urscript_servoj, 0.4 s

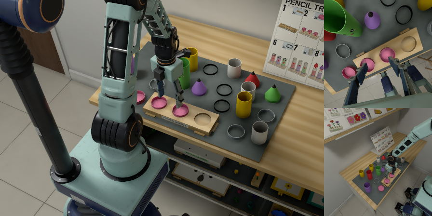R joints -6 21 3 130 -2 28 23, 383 56 85, 0 0 -100, -20 -98 0, 75. Torso joints 339. Base. Camera -486 -511 1189, 55 38 -74, 50 -86 -8
servoj([-0.1114, 0.3696, 0.0497, 2.2769, -0.0338, 0.4967, 0.3940])
rq_move(117)
set_torso([0.339])
set_base([0.000, 0.000, 0.0000])

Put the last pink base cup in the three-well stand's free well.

servoj([-0.4608, 0.4183, -0.0613, 2.1885, 0.0511, 0.5385, 1.0591])
